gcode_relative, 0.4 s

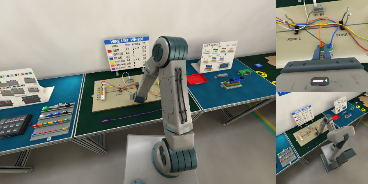R 515 187 919, 65 16 -74, 23 -97 0, 11. Base. Camera -2 152 1605, 62 2 -78, 3 -100 0

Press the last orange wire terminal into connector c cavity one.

G91 G1 X0.4 Y-0.2 Z-2.6 A0.0 B0.0 C0.0 S5.0
